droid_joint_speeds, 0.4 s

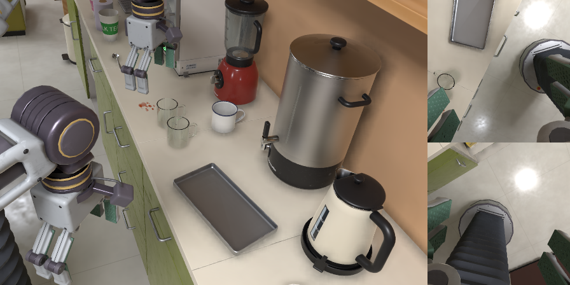R joints 102 23 -86 96 -78 97 -105, 508 12 342, 0 0 -100, 0 -100 0, 112. L joints 16 119 -1 120 121 -88 25, 408 419 392, 2 1 -100, -1 -100 -1, 112. Torso joints 467. Camera 797 -277 873, -24 73 -64, 93 37 8

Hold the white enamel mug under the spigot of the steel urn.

[0.00, 0.00, 0.00, 0.00, 0.00, 0.00, 0.00, 0.00, 0.01, -0.15, 0.02, 0.00, -0.22, -0.01, 0.02, 0.00, -0.001]
